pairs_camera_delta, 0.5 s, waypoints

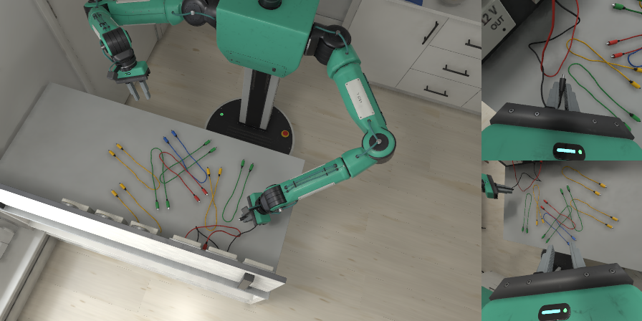R -346 -227 1295, 20 69 69, -98 9 19, 31. L 19 217 1406, -48 44 76, -24 -90 37, 12. Base. Camera 1468, 6 -39 -92

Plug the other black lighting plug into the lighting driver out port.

L: position x=-35 y=+45 z=-19 rotation rx=+2.1 ry=-14.5 rz=-34.3 grip=-12
